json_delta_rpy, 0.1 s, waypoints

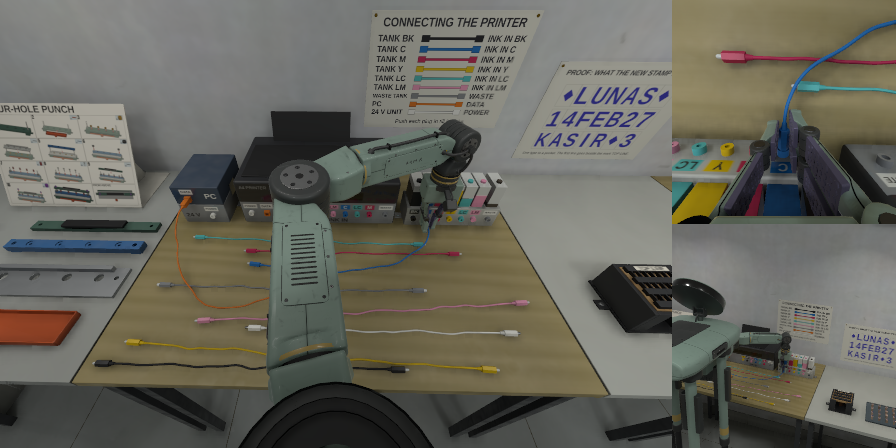R 766 -255 45, 0 0 -100, -1 100 0, 11. Base. Head 0 45. Camera 238 0 571, 71 0 -71, 0 -100 0

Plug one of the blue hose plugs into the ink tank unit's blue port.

{"arm": {"position": {"x": -0.1, "y": 0.0, "z": 1.0}, "rotation": {"roll": 0.0, "pitch": 0.2, "yaw": -0.1}, "grip": 0.18}, "base": {"forward": 0.3, "left": -0.3, "turn_left": 0.0}, "head": {"pan": 0.5, "tilt": -0.1}}
